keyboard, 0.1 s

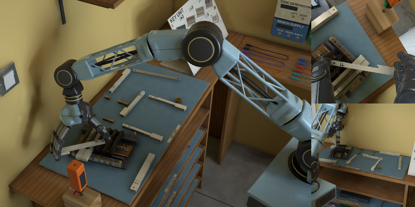R -270 1113 1016, 8 95 -32, -90 -7 -44, 152, tips 0 -99 172, 30 98 173, 0 95 174, -30 100 172. Camera 1223, 0 67 75, 100 0 0

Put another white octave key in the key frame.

> d9 w11 q9 l1 ring 0 -1 1
